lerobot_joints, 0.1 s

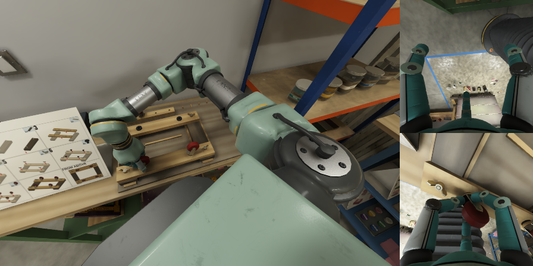R joints 88 21 -102 110 -125 94 -1, 422 -47 84, 0 -1 -100, -45 -89 1, 18, tips 0 -12 144, 19 8 144, -17 10 145. L joints -11 121 12 122 -90 87 -81, 346 397 281, 0 0 -100, 0 -100 0, 142, tips 0 82 147, 71 -41 147, -71 -41 147. Torso joints 436. Base. Head -42 52. Camera 79 -49 604, 45 -42 -79, -68 -74 0
{"right_j1.pos": 87.8, "right_j2.pos": 20.8, "right_j3.pos": -102.5, "right_j4.pos": 110.3, "right_j5.pos": -124.9, "right_j6.pos": 94.0, "right_j7.pos": -1.0, "right_grip.pos": 13, "right_thumb_x.pos": 0.0, "right_thumb_y.pos": -11.6, "right_thumb_z.pos": 143.5, "right_index_x.pos": 18.8, "right_index_y.pos": 7.6, "right_index_z.pos": 144.3, "right_middle_x.pos": -17.1, "right_middle_y.pos": 9.7, "right_middle_z.pos": 144.9, "left_j1.pos": -11.0, "left_j2.pos": 120.9, "left_j3.pos": 11.7, "left_j4.pos": 122.2, "left_j5.pos": -89.7, "left_j6.pos": 87.5, "left_j7.pos": -80.9, "left_grip.pos": 100, "left_thumb_x.pos": 0.0, "left_thumb_y.pos": 82.0, "left_thumb_z.pos": 146.6, "left_index_x.pos": 71.1, "left_index_y.pos": -41.1, "left_index_z.pos": 146.5, "left_middle_x.pos": -71.1, "left_middle_y.pos": -41.0, "left_middle_z.pos": 146.5, "t1.pos": 436.0, "forward.pos": 0.0, "left.pos": 0.0, "turn_left.pos": 0.0, "pan.pos": -42.5, "tilt.pos": 52.0}

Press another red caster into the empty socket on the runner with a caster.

{"right_j1.pos": 86.0, "right_j2.pos": 20.5, "right_j3.pos": -103.4, "right_j4.pos": 109.2, "right_j5.pos": -126.4, "right_j6.pos": 92.5, "right_j7.pos": -0.9, "right_grip.pos": 1, "right_thumb_x.pos": 0.0, "right_thumb_y.pos": -7.4, "right_thumb_z.pos": 140.9, "right_index_x.pos": 3.4, "right_index_y.pos": 2.0, "right_index_z.pos": 138.6, "right_middle_x.pos": -1.5, "right_middle_y.pos": 1.2, "right_middle_z.pos": 137.7, "left_j1.pos": -11.5, "left_j2.pos": 121.1, "left_j3.pos": 11.9, "left_j4.pos": 121.7, "left_j5.pos": -89.6, "left_j6.pos": 87.4, "left_j7.pos": -81.2, "left_grip.pos": 100, "left_thumb_x.pos": 0.0, "left_thumb_y.pos": 82.0, "left_thumb_z.pos": 146.6, "left_index_x.pos": 71.1, "left_index_y.pos": -41.1, "left_index_z.pos": 146.5, "left_middle_x.pos": -71.1, "left_middle_y.pos": -41.0, "left_middle_z.pos": 146.5, "t1.pos": 435.6, "forward.pos": 0.0, "left.pos": 0.0, "turn_left.pos": 0.0, "pan.pos": -42.4, "tilt.pos": 52.0}
